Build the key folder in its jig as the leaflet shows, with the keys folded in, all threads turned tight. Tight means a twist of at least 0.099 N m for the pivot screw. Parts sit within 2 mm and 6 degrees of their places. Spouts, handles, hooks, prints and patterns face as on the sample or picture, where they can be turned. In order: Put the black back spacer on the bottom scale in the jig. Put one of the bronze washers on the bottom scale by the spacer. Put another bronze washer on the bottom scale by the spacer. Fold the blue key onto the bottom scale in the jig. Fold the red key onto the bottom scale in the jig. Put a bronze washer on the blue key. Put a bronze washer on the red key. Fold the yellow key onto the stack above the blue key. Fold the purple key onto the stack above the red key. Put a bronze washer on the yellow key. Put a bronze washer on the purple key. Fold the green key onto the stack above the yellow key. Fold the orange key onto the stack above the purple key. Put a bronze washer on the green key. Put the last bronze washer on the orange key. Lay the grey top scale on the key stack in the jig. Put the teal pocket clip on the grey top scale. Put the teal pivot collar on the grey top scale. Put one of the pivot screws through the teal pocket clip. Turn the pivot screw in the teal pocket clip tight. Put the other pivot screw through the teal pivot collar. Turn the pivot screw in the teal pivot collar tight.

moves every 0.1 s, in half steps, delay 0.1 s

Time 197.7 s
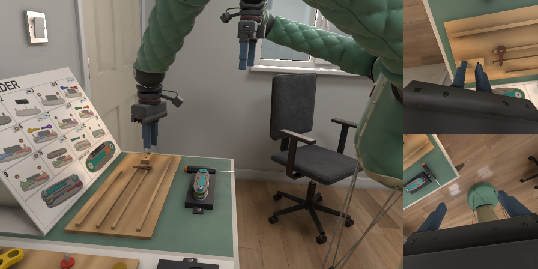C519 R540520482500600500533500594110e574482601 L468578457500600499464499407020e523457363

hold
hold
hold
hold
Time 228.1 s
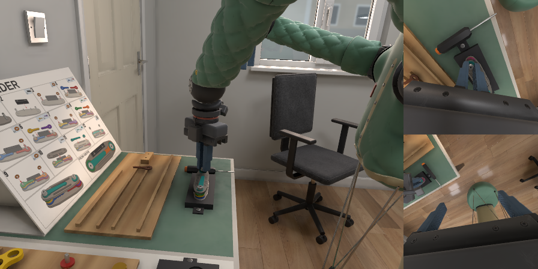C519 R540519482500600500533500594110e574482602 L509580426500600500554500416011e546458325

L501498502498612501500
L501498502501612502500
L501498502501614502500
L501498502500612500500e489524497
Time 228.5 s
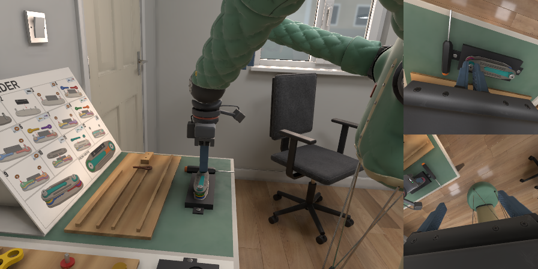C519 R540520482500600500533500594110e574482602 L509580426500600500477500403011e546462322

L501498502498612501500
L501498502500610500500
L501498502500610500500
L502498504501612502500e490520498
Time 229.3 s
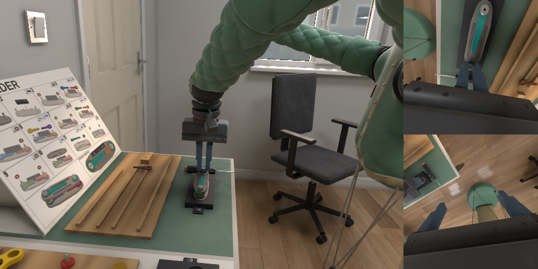C519 R540520482500600500533500594110e574482602 L509580425500600500404500529011e545468319

L502498504500612500500
L504498503501612502500e493514499
L504498503501610502500
L503498501500610500500e491518500
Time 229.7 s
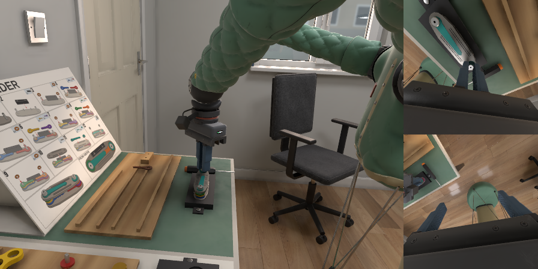C519 R540520482500600500533500594110e574482602 L509580426500600500455500589011e545471317

L501498502499610498500
L503498501500614500500
L503498501500610500500e492512502
L503498501500610500500
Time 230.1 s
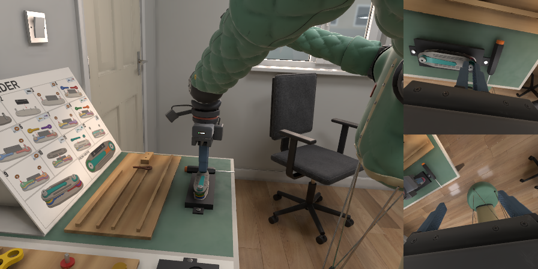C519 R540520482500600500533500594110e574482602 L509581426500600500534500594011e545473316

L503498501500602500500
L503498501500584500500
L503496501500556500500e493506504
L503496501500526500500
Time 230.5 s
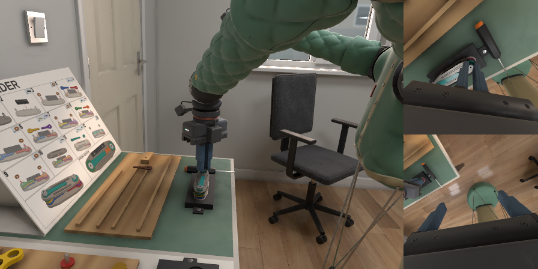C519 R540520482500600500533500594110e574482602 L509581426500600500585500552011e545474316

hold
hold
L503498501500500500510
L503498501500500500509
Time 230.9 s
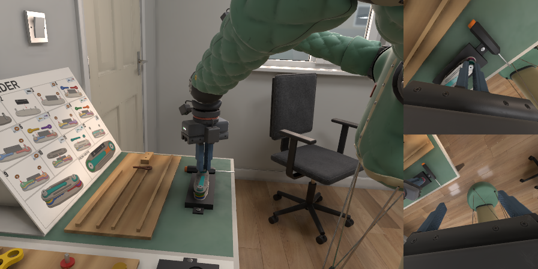C519 R540519482500600500533500594110e574482602 L509581426500600500589500546011e545475316

hold
hold
L503496501500496500500
L503496501498472501500
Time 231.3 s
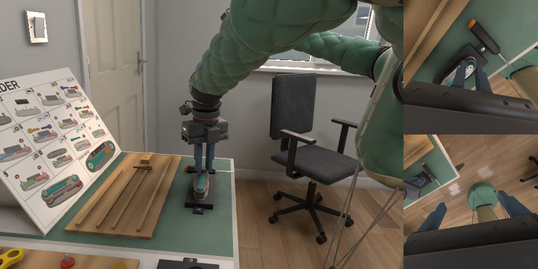C519 R540520482500600500533500594110e574482602 L509581426500600500588500547020e545475316

L503496501498444501500e491500509
L501496502501418502500
L503496501501400502500
L503496501500392500500
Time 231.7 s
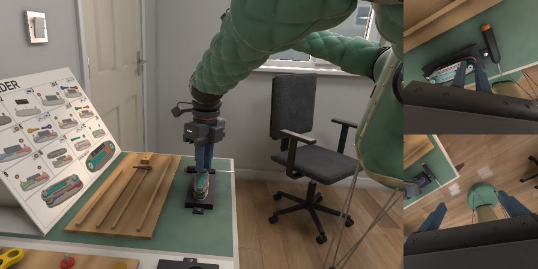C519 R540520482500600500533500594110e574483602 L509581426500600500550500587020e545473316

L503496501500390500500e490494512
L503498501500388500500
L503498501500390500500
L503498501500388500500e491492514
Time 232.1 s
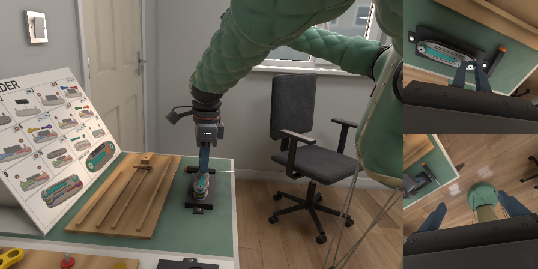C519 R540520482500600500533500594110e574482602 L509581426500600500472500596020e545471317

L501496502500388500500
L503496501500388500500e491494514
L503496501498390501500
L503496501498388501500
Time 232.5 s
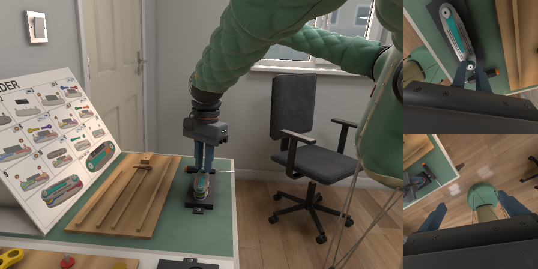C519 R540519482500600500533500594110e574482602 L509581426500600500411500546020e545469318

L503496501501388502500e493492513
L503496501501388502500
L503498501500388500500
L503496501500388500500e491490516
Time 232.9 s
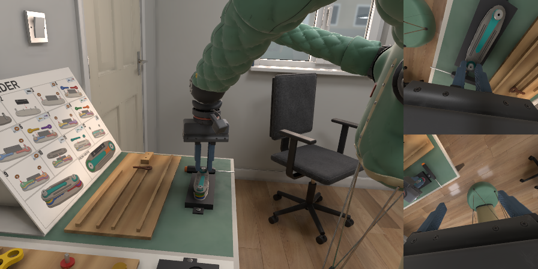C519 R540519482500600500533500594110e574482602 L509581426500600500406500467020e545466320

L503496501500388500500
L503498501500388500500
L503496501500390500500e491490516
L503496501500390500500
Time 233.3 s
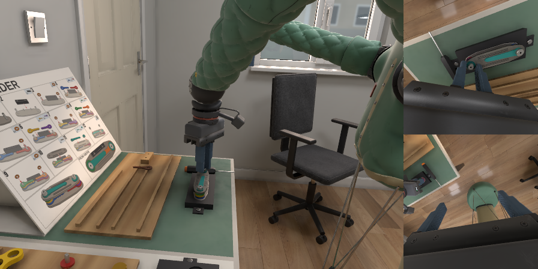C519 R540519482500600500533500594110e574482602 L509581426500600500459500409020e545463322

L503496501501388502500
L503496501501390502500
L503496501500390500500e491488518
L503496501500390500500
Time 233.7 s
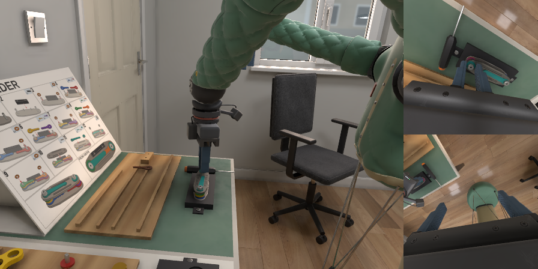C519 R540520482500600500533500594110e574482602 L509580426500600500537500407020e545459324

L503498501500388500500
L503498501500388500500
L503496501500392500500
L503496501500406500500e492486520
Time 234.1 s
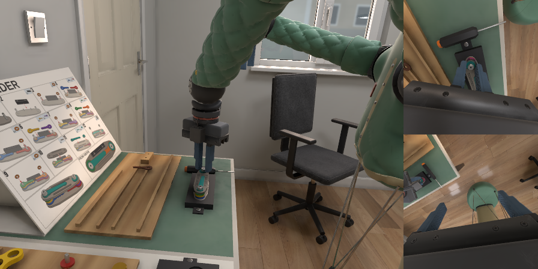C519 R540520482500600500533500594110e574482602 L509581426500600500593500463020e546454328

L503496501501426502500
L503498501498458501500
hold
hold
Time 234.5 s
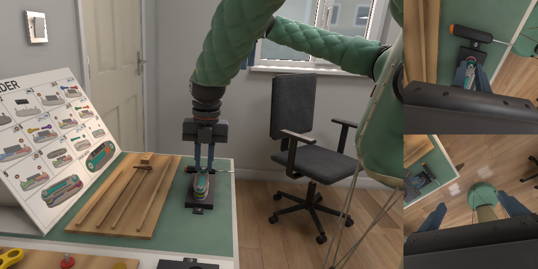C519 R540519482500600500533500594110e574482602 L509581426500600499600500497020e545451330

hold
L503496501501500502481
hold
hold
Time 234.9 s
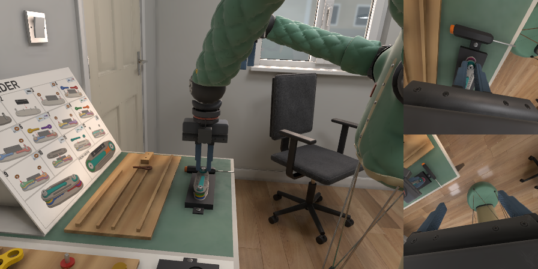C519 R540520482500600500533500594110e574482602 L509581426499600500600501497012e546451330

hold
L503496501500506500500
L503496501500528500500
L503496501500554500500
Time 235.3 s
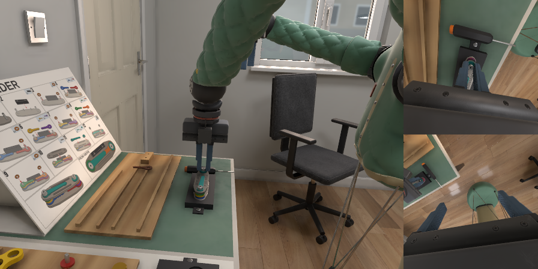C519 R540520482500600500533500594110e574482602 L509581426500600500599500489012e546452329

L503496501500582500500e490530489
L503496501500602500500
L502496499500608500500
L501496502499612498500
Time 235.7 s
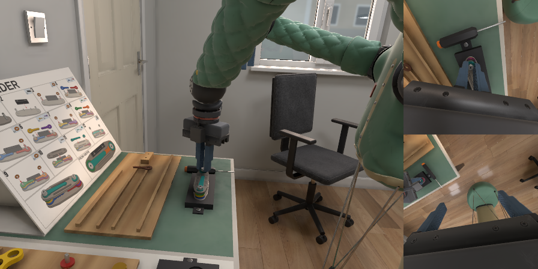C519 R540519482500600500533500594110e574482602 L509581426500600500570500428012e546457325

L501496502500610500500
L501496502500610500500e489528492
L501496502501612502500
L501498502501612502500
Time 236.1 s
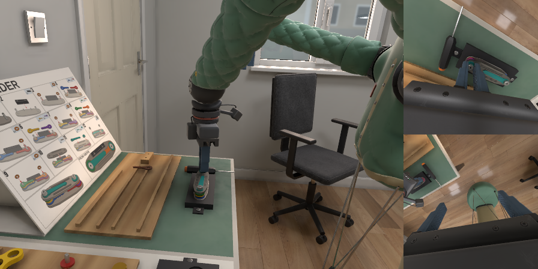C519 R540519482500600500533500594110e574482602 L509581426500600500497500400012e545462322

L501498502501614502500
L501498502498614501500e488522499
L501498502498612501500
L501498502500614500500
